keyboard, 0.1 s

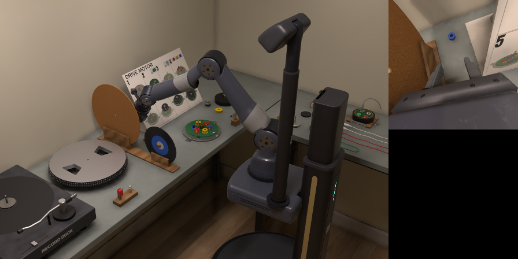R -293 1180 2022, -44 82 36, 62 -1 78, 54. Base. Camera 1261, 0 51 86, 100 0 0

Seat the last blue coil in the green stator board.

> a9 f2 w6
